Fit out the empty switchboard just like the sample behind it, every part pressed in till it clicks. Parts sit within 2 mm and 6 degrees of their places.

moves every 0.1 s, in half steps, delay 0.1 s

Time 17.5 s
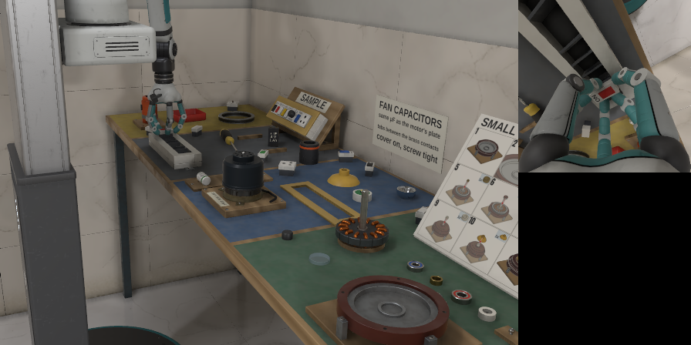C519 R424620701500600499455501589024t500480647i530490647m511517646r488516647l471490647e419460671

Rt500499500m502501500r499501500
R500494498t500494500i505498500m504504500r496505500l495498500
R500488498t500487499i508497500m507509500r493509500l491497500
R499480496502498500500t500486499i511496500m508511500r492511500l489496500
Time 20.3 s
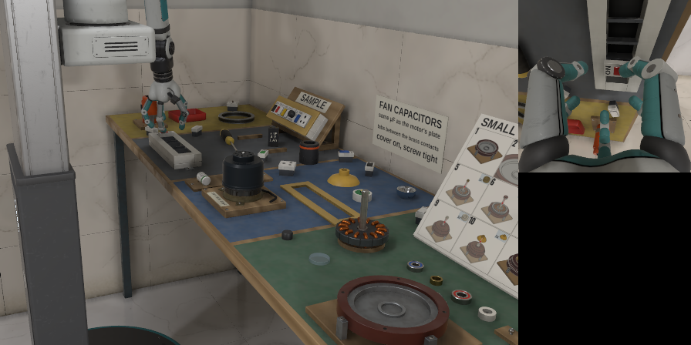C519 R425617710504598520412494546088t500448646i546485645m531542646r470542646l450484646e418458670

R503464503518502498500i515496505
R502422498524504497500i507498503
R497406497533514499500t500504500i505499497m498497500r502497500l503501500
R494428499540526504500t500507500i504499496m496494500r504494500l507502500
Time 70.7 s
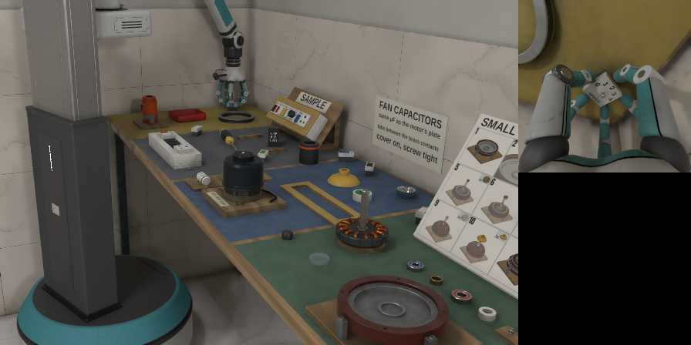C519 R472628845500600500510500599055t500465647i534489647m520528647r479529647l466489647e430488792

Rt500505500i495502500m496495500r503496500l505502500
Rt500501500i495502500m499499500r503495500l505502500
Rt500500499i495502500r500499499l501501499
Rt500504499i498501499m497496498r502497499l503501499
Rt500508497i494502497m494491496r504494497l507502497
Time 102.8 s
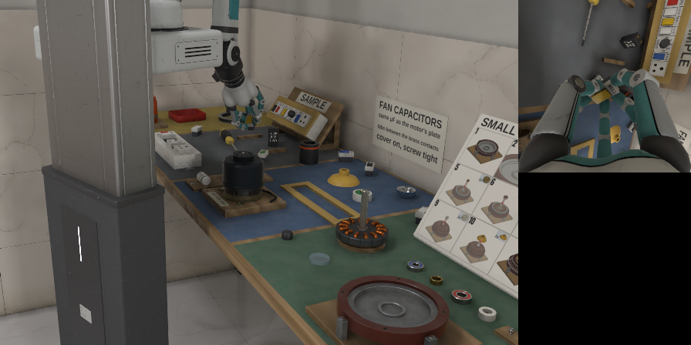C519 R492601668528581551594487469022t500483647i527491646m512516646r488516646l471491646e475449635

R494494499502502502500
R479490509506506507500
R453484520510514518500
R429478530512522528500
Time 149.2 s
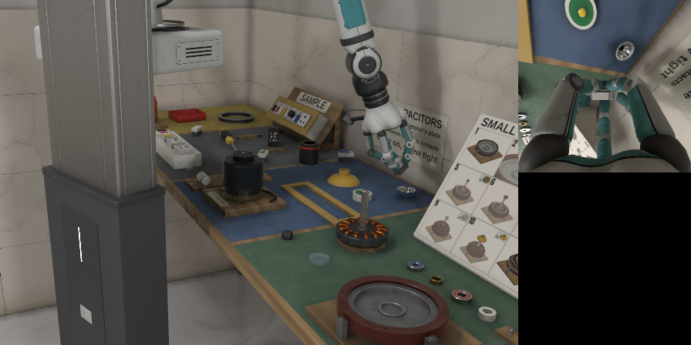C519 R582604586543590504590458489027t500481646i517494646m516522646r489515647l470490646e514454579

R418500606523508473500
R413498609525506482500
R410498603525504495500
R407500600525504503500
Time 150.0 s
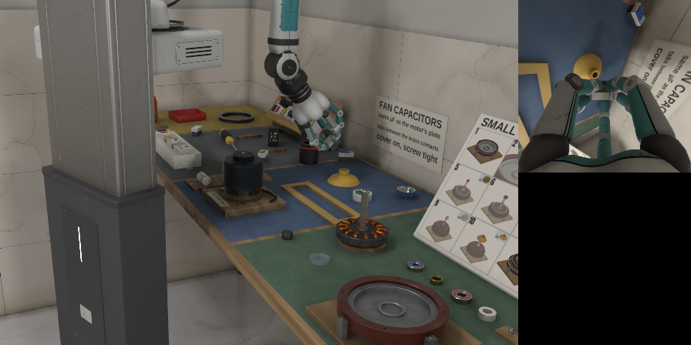C519 R543604631554579529583456466027t500481646i517494646m516522646r489515647l470490646e505453608

R395500582521498514500
R392500578520496516500
R391498575518496517500
R390498571518496519500
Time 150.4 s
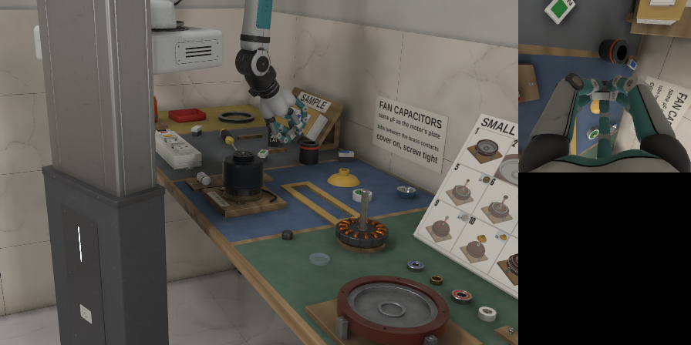C519 R519604649544580541588471461028t500481646i517495646m516523646r489515647l470490646e495452623

R389500565516494519500
R388500561514494519500
R388498559515494521500i492506495l511506496
R387498553513496524500
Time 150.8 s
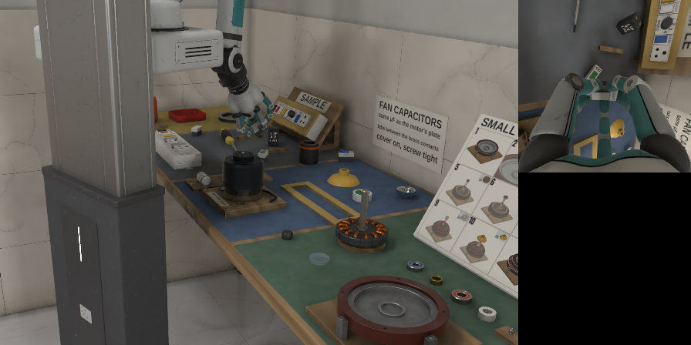C519 R494604665532579552592489462028t500481646i517495646m516523646r489515647l470490646e480453636

R388498549507496525500
R387498545503496524500m492490495
R388498542493498526500
R388498539482500529500
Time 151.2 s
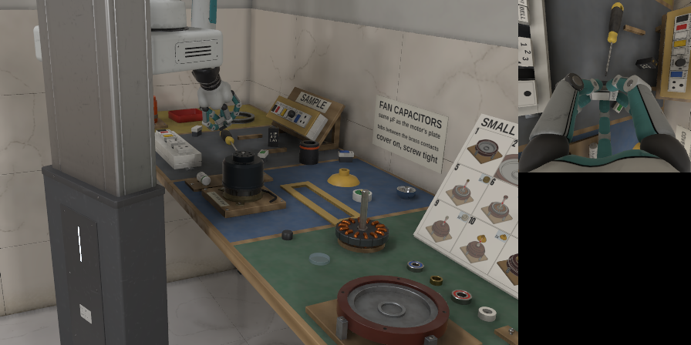C519 R468604676516582555593507463028t500481646i517495646m516522646r489515647l470490646e461452643

R391496536469502525500
R397496532458504521500
R406502528454504516500
R421512523453506510500
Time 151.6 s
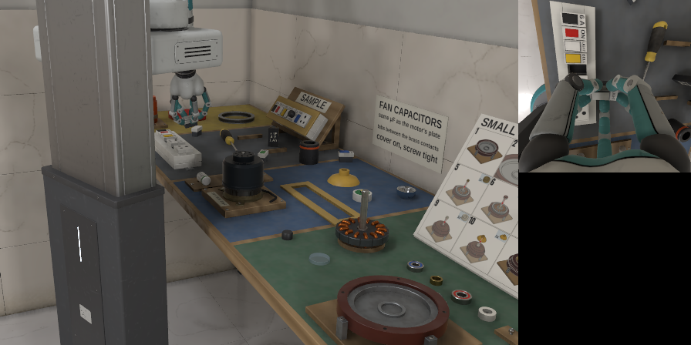C519 R444605683502595532590513458028t500481646i517495646m516522646r489515647l470490646e444446641

R442522515456506505500
R461528510465504499500
R478524505477502499500t500505498i492506496m492491495r510488492
R494516499488502501500
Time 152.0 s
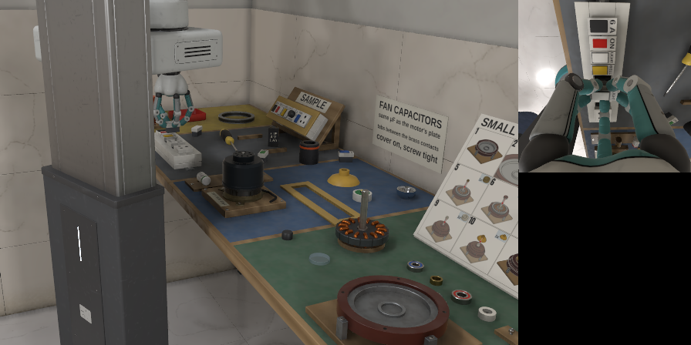C519 R433610685500600505588502453028t500481646i517495646m516522646r489515647l470490646e435451646

R500508498
hold
hold
hold
hold
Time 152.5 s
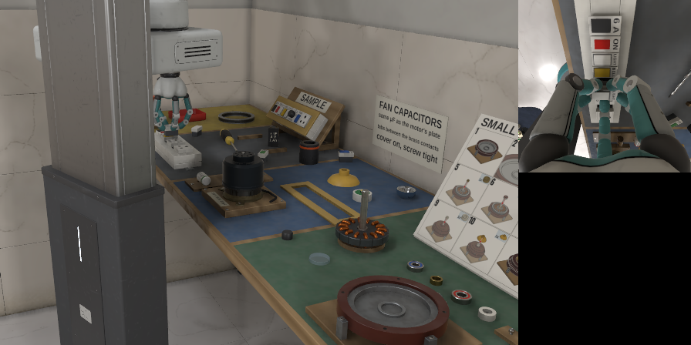C519 R432612686500600500588500452028t500481646i517495646m516522646r489515647l470490646e435455648

hold
R503498495
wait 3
R502502498
R502506498
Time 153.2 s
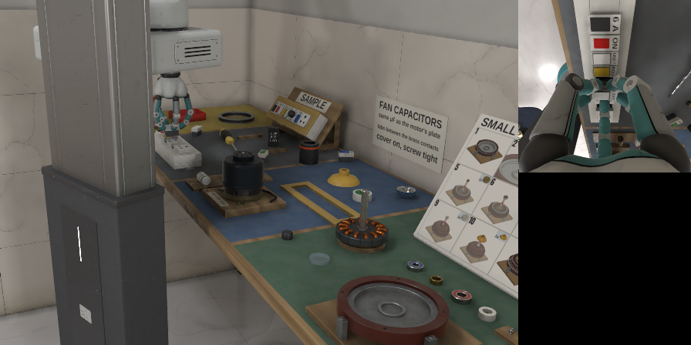C519 R432612685500600500588500452028t500481646i517495646m516522646r489515647l470490646e435455648

R502512500
R502516500
R502514498
R502510498
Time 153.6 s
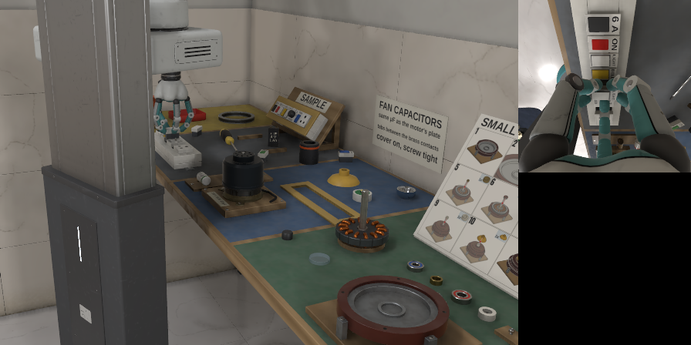C519 R432615686500600500588500452028t500481646i517495646m516522646r489515647l470490646e435457649

R500504498500500500500
hold
hold
hold
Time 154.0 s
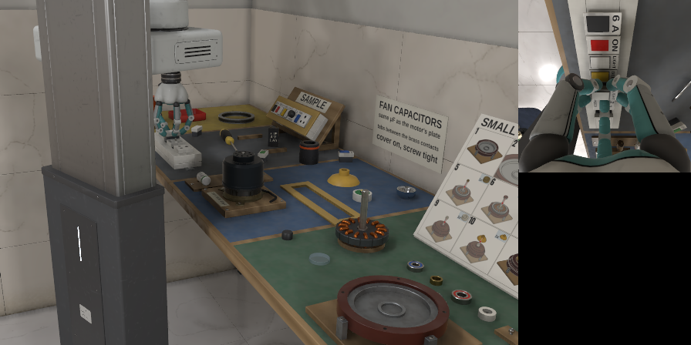C519 R432617686500600500588500452028t500481646i517495646m516522646r489515647l470490646e435458650

hold
Rt499504498i493506495m491491494
R502502498
R502506498
R499508496
R499506496
R500504498i493506496m491491495
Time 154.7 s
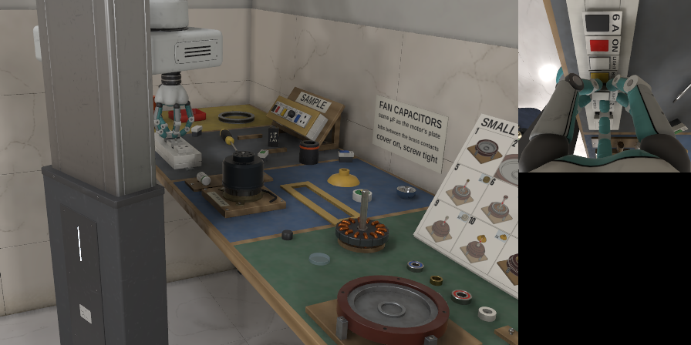C519 R432618686500600500588500452028t500481646i517495646m516522646r489515647l470490646e435459651

hold
hold
R500498498
hold
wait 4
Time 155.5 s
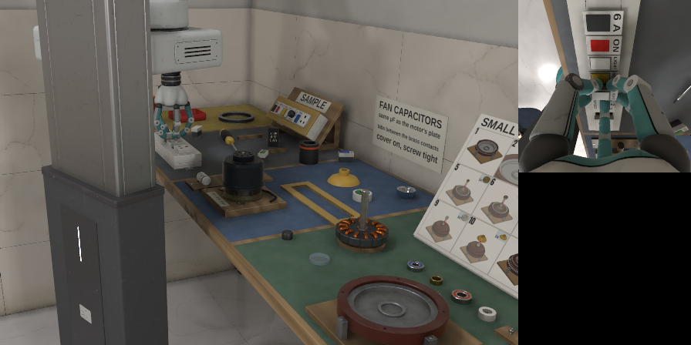C519 R432618685500600500588500452028t500481646i517495646m516522646r489515647l470491646e435460651

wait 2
Rt500502499i495505497m493494496r507491494l508504497
R502500498t500501499i499501499m498498499r502497498l502501499
Rt500499500i501500500m500501500r500501500l499500500
Ri501500500
Rt500499500i501500500m500501500r500501500
Rt500498500i502500500m501501499l499500499
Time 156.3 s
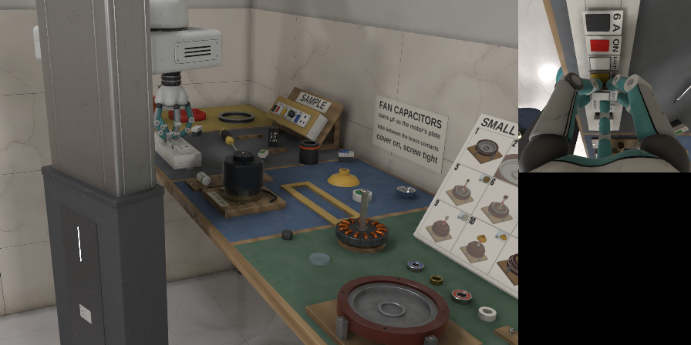C519 R432619685500600500588500452031t500480646i518494646m517524646r488517647l468491646e435460651

R500496498t500495500i505499500m502502499r498502499l497499499
R500492498t500488501i512497501m505506500r494507499l493497500
R502482498502500500500t500486501i515495501m506509501r491512499l490496501
R502472498506502501500t500486501i515495501m507510501r491513500l489496501
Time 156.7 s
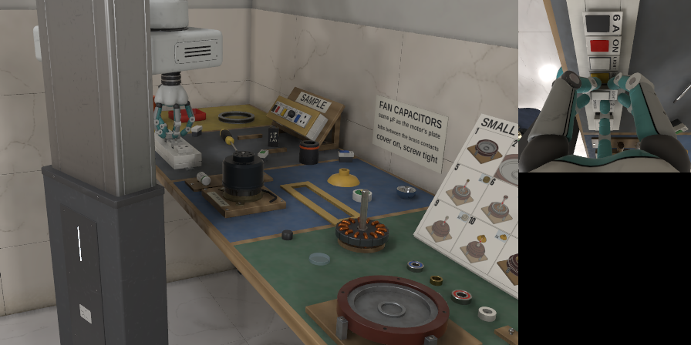C519 R432618686500600500588500452037t500475646i522493646m519526645r487519646l466490646e435459651

R499470506513510501500t500488501i513495501m507511501r491512501l488496501
R497474517519520502500t500489500i512496500m507510500r492510500l488496500
R495480526524528505500t500489500i512496500m508510500r493510500l488496500
R495486532524534507500t500489500i511496500m507510500r493509500l489496500
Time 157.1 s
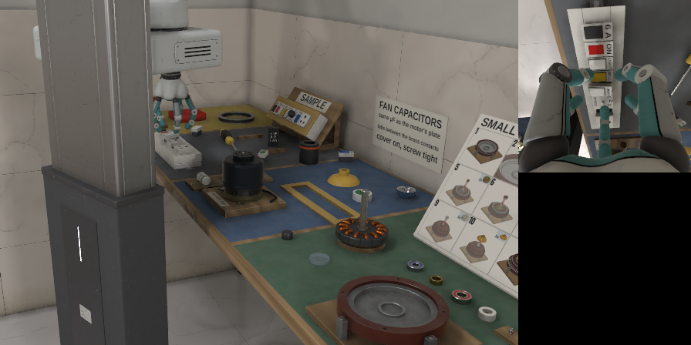C519 R432612688500600509584505445069t500459647i538487647m527537646r476533647l453485647e435454648

R495490532520534508500m505506500l493497500
R495492526516528507500m502503500l497499500
R499502513509516504500m500499500l501500500
R501512504505508503500i501500500m499498500
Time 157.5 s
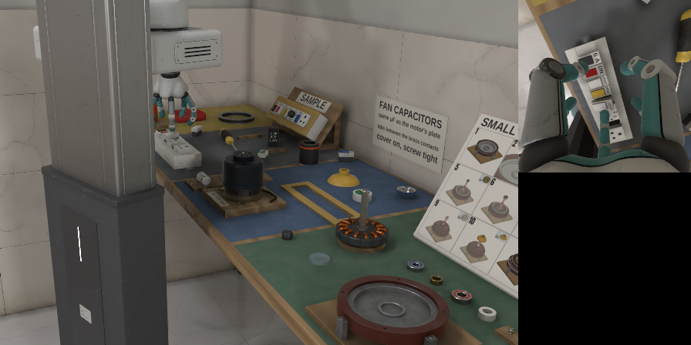C519 R431610696498597524568519429090t500449647i548484647m533546646r470541647l443482647e435453647

R500518500m498498500l503501500
R501522496m498498500l503501500
R501526494m498498500r497502501l503501500
R501530494r495503502l503501500
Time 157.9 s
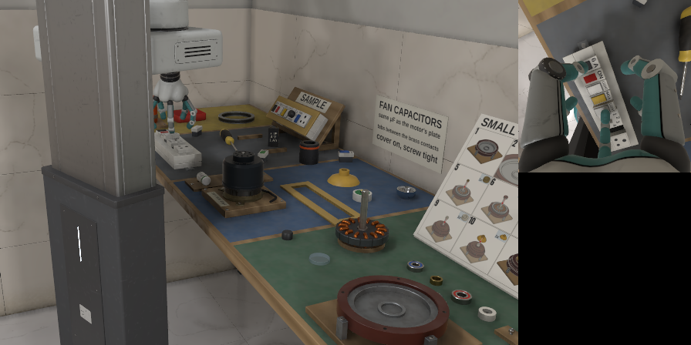C519 R431613696498597526565521427087t500448647i549484647m532544646r473540645l445482647e435456649

R501530494r493505503l503501500
R499536496r491508505l503501500
R500534500r488512507l503501500
R501532504r485515508
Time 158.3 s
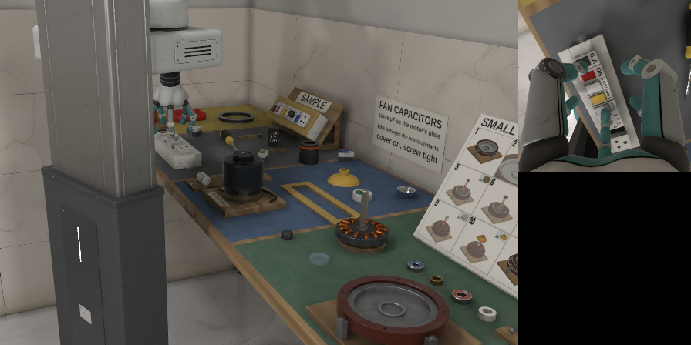C519 R431617695498597524565519426080t500448647i549484647m531543646r478533640l448483647e435459650

Rr482519509
Rr481521509
Rr479524509
Rr478525508
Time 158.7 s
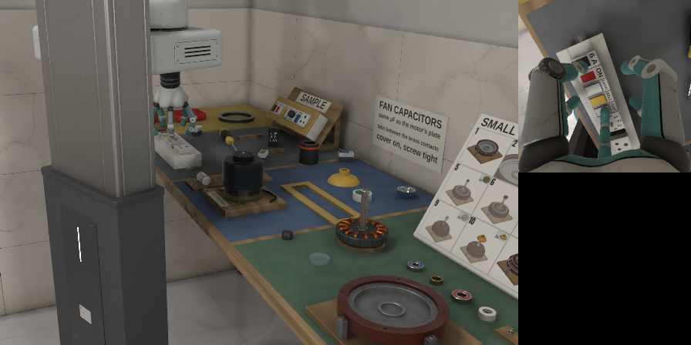C519 R431618695498597523565519426080t500448647i549484647m531543646r478532641l450484647e435460651

R500522500r477525507
R500510500r477525506
R502490498r476526506
R503454493513498501500r477525503
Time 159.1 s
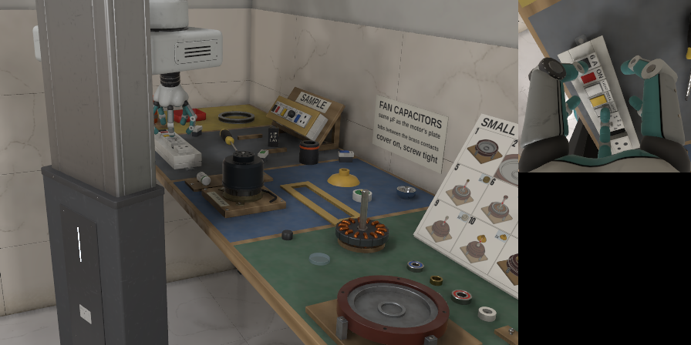C519 R431616696498597524565519426082t500448647i549484647m531543646r476535644l450484647e435459650

R506422489520498500500r480521500
R518420488532492497500r502499499
R534444487540486494500t500502500i498501500m499499500r498507498l502501500
R554474486541476483500t500506500i495502500m497496500r503502499l505502500
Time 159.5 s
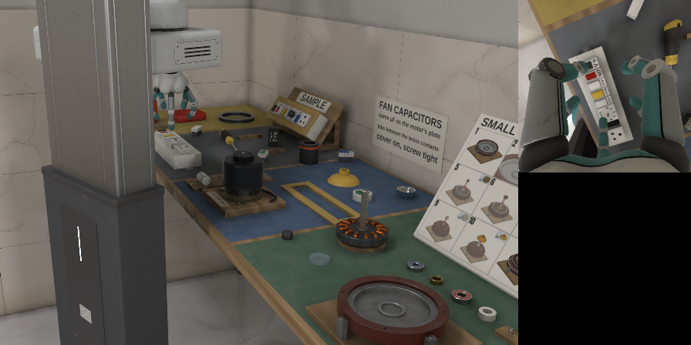C519 R432603695498593537567529432103t500448647i549484647m531543646r454558648l450484647e436447642

R572492484537468472500t500509500i492503500m495493500r502500499l508503500
R588500483525466462500t500511500i489503500m494491500r506494499l510503500
R597500483513464456500t500506500i489503500m493490500r506492500l511503500
R600502481502464453500t500506500i495502500m497496500r506491500l505502500
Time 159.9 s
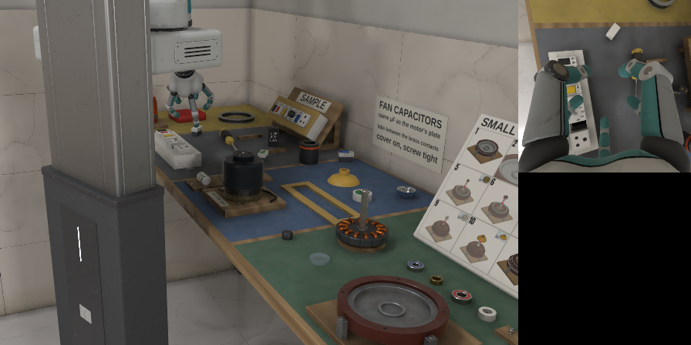C519 R448599693503580559586528457091t500456647i542486647m527537647r459557647l457486647e445448643

R601500482496464452500t500504500i496502500m497496500r506491500l505502500
R599498483491464451500m498497500r507491500
R599498483488464452500r507491500
R599498483486464454500r507491500
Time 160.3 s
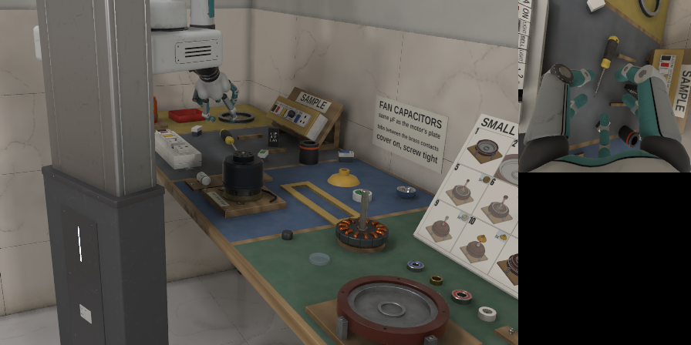C519 R470600689515578561598494483073t500463647i536489647m523531647r466547647l464489647e459449642

R601498482484464454500r507490500
R600500481482464455500r507490500
R599500483480464455500t500501500i499500500l501500500
R599498483476462456500r505493500
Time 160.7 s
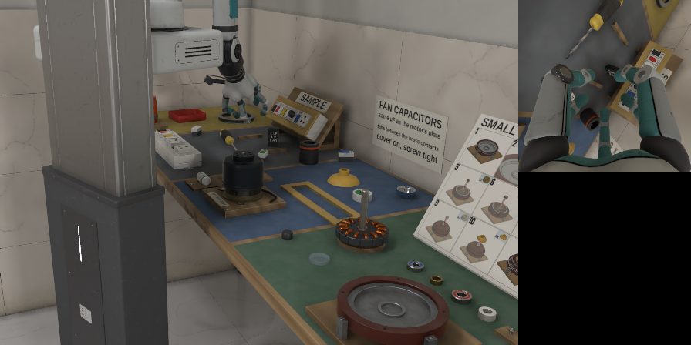C519 R493600686526578557591460513063t500463647i535489647m522529647r474536647l465489647e471450638

R599498483474460456500
R599498483475460458500
R601498482473460461500
R601498482471460461500
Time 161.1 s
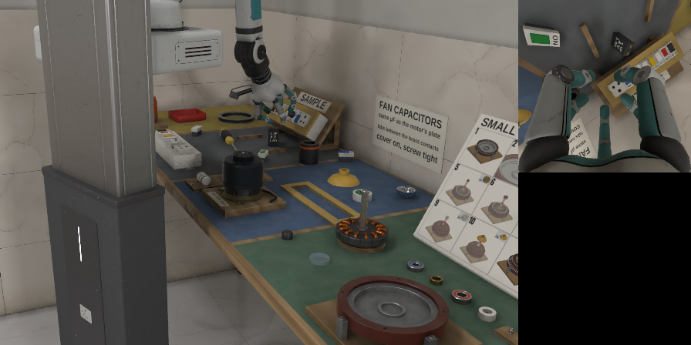C519 R516600683535578552565440547057t500464647i534489647m522529647r478530647l466489647e482451633

R599498483469460462500
R599498483467458462500
R599502483468456464500
R597514483468458466500
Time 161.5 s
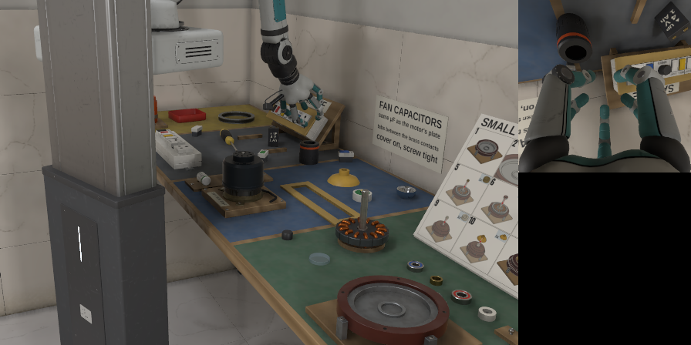C519 R538600679542578546527441576057t500464647i534489647m522529647r479529647l466489647e491453628

R589526485469462470500
R571534487473468477500
R551536489479476486500
R529526494482486500500
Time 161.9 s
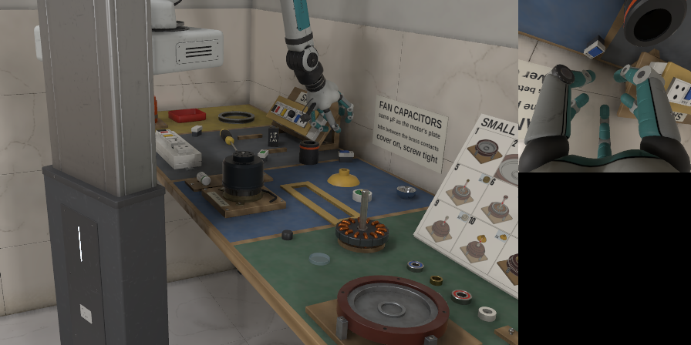C519 R558605676546579541491458591057t500464647i534489647m522529647r479529647l466489647e500461625

R516512497482492510500
R506502499488498509500
R500498498497500503500
hold
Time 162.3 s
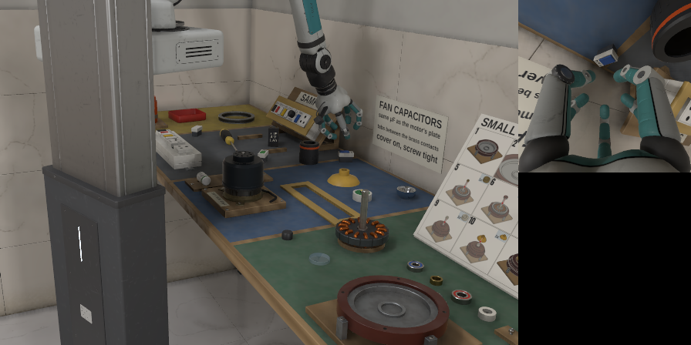C519 R562610675541585534485470594057t500464647i534489647m522529647r479529647l466489647e502465625

R500498498
hold
R500500500498500502500
R502500500497500505500
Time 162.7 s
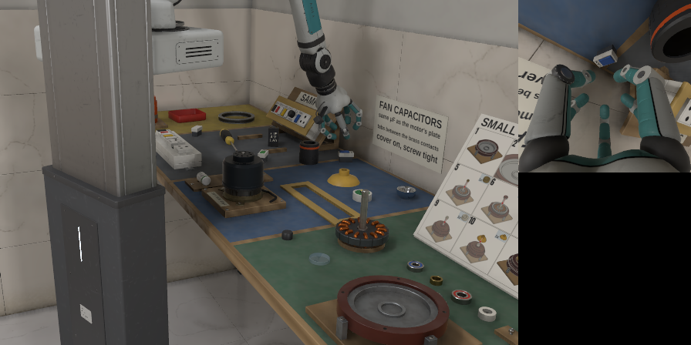C519 R562610675540585534485470594057t500464647i534489647m522529647r479529647l466489647e502465625

R504504499490500510500
R506510499483500518500
R508514500481500525500
R510518500477500527500
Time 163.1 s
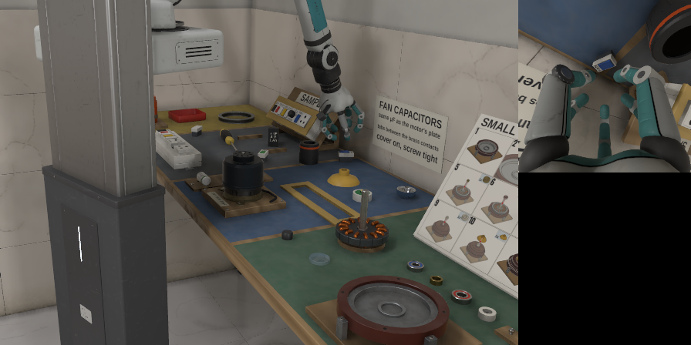C519 R563612676531591526488477597056t500464647i534489647m522529647r479529647l466489647e503466626

R512520499477500525500
R510522498480500521500
R508522498485502514500
R506520499488502509500
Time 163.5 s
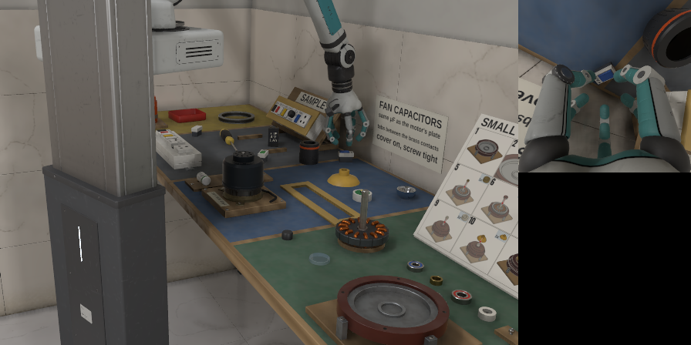C519 R565617675514598510491491599056t500464647i534489647m522529647r479529647l466489647e506475628

R504514499493500504500
R502510498497500503500
R500504498
R500502498
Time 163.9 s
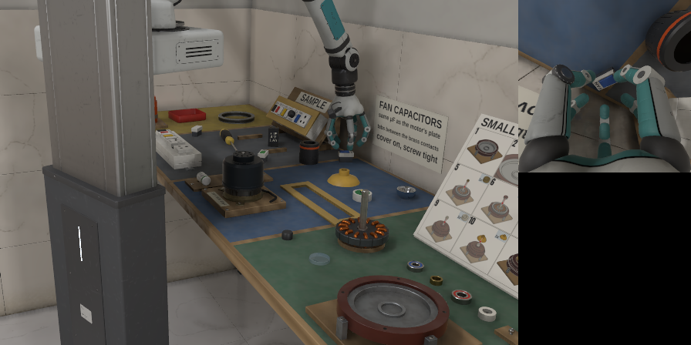C519 R566620675511599505492496600056t500464647i534489647m522529647r479529647l466489647e507481629

hold
hold
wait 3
R498502498
R498506498
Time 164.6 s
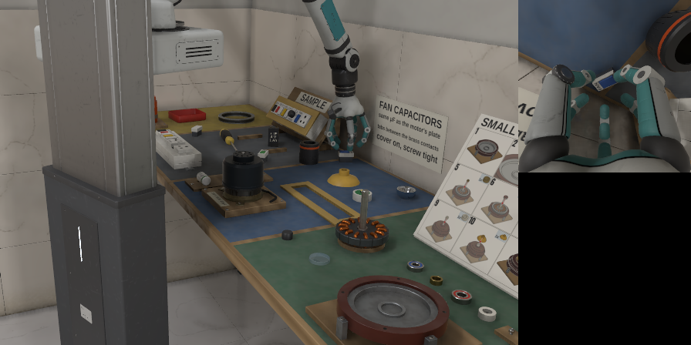C519 R566621675511599505492496600056t500464647i534489647m522529647r479529647l466489647e507482629

R500514498
R500520498
R500522498
R499522496
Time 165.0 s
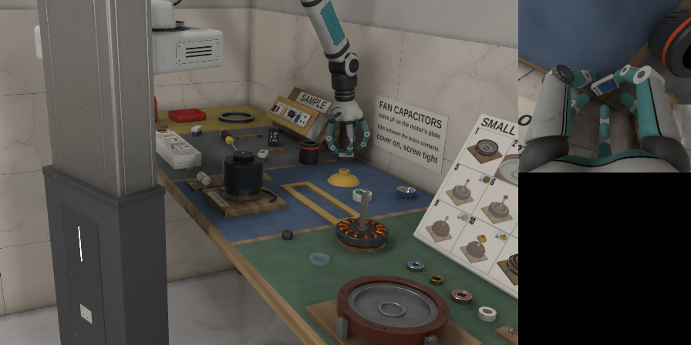C519 R565625676511599505492496600056t500464647i534489647m522529647r479529647l466489647e508484630

R499514496
R500506498
hold
hold
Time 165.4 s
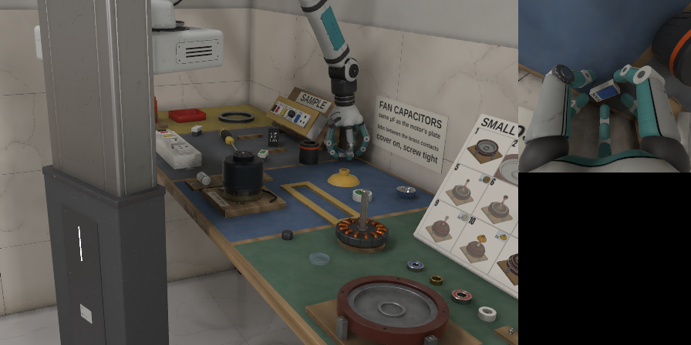C519 R565628675511599505492496600056t500464647i534489647m522529647r479529647l466489647e508487630

hold
Rt500504500i496501500m498497500r502497500l504501500
Rt500506500i495502500m497496500r503495500l505502500
Ri495502500r503495500l505502500
Rt500506500i494502500m497496500r503495500l505502500
Rt500506500i494502500m497496500r504495500l506502500
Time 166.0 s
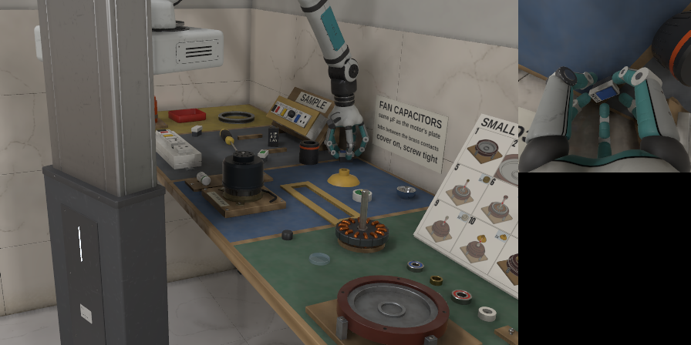C519 R565628675511599505492496600048t500469647i530490647m519526647r481526647l470490647e508487630

Rt500506500i499500500m497496500r504495500l501500500
Rt500506500i500500499m497496500r504495500
Rt500506500m497496500r504495500
Rt500506500m497496500r504495500
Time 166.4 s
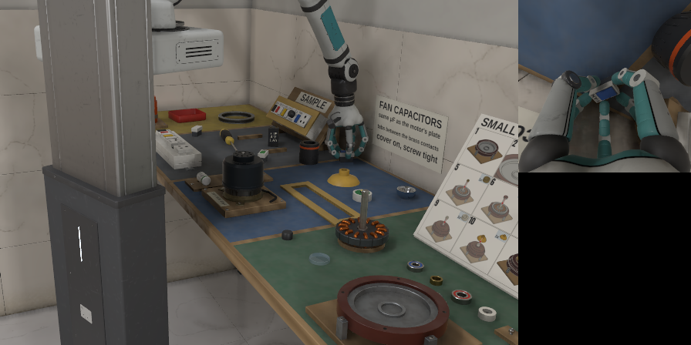C519 R565628675511599505492496600035t500476647i530491648m516522647r485520647l470491648e508487630

Rt500506500m497496500r504495500
Rt500506500m497496500r504495500
Rt500501499m497496500r501499499
Rt500503498i496501498m498498498r503496497l505501498
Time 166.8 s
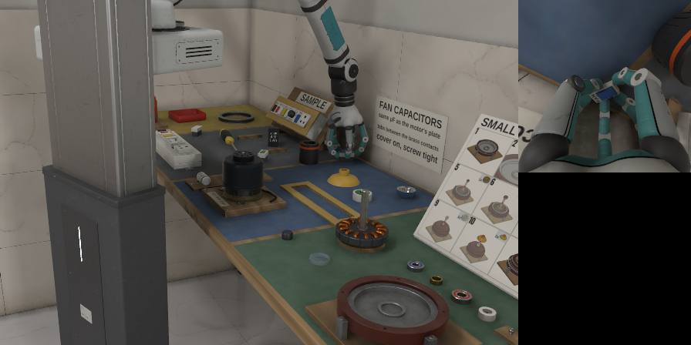C519 R565628675511599505492496600026t500481647i530491647m514519647r488517648l470491647e508487630

Rt500507496i492502497m496494496r505492495l509502496
Rt500510495i488503495m494491494r508488493l513504494
Rt500511495i487504495m494490495l514504495
R496484499503498497500l513503495
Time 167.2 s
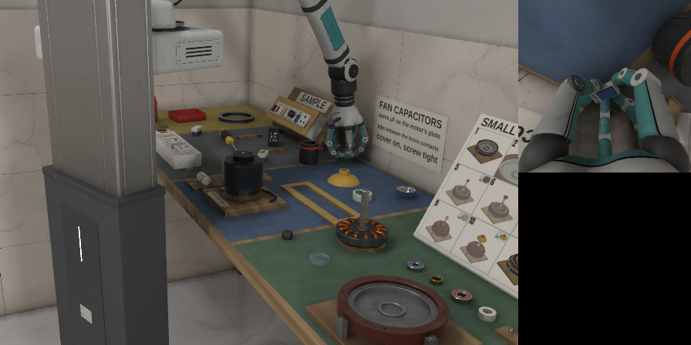C519 R565628675511599505492496600022t500482647i529491646m512517646r490515647l472491646e508487630

R489458498510498492500r505488494
R477434497517500486500
R459420492524500478500
R445416491527498474500
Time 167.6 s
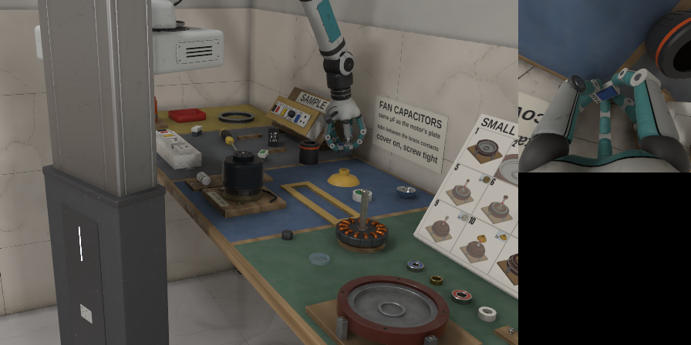C519 R563620675517598512491489599021t500482647i529491646m511516646r490515647l472492646e506476628

R423434492529498473500
R398458491531498475500i487503495m496491495
R388480491528496480500
R392494491524496487500
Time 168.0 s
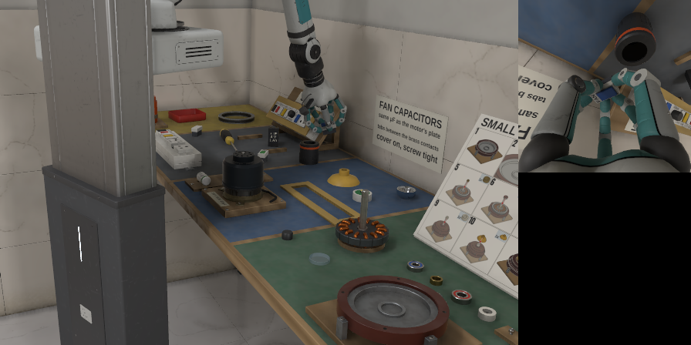C519 R547605675535587534485470594021t500482647i529491646m511516646r490515647l472492646e496457626

R392500493517494494500
R388500491512492499500
R381500491509490504500m497491495r504488494l513502495
R376500492506488507500
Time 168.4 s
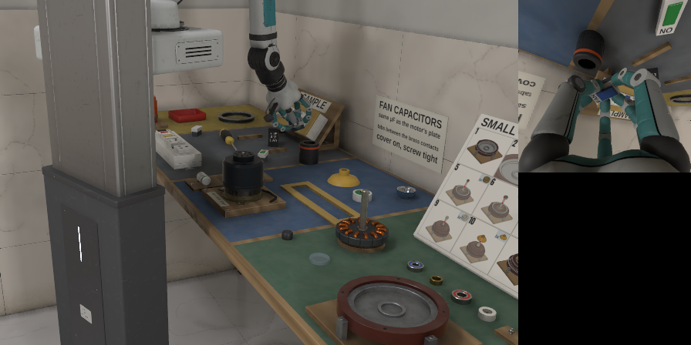C519 R522604673539579547479458588021t500482647i529491646m511516646r490515647l472492646e487454631

R373500490504486509500
R373498490506484509500
R374498492504482509500
R374498492500480510500
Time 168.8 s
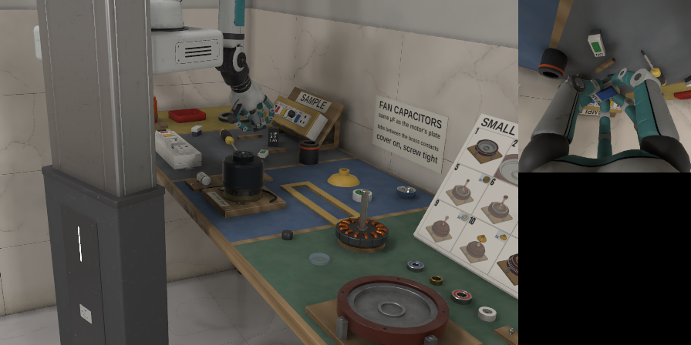C519 R494604672529579553473454584021t500482647i529491646m511516646r490515647l472491647e475453638

R374498492492478512500
R376498492483476516500m498491496r503488494
R376500494469476517500
R378502495454476516500
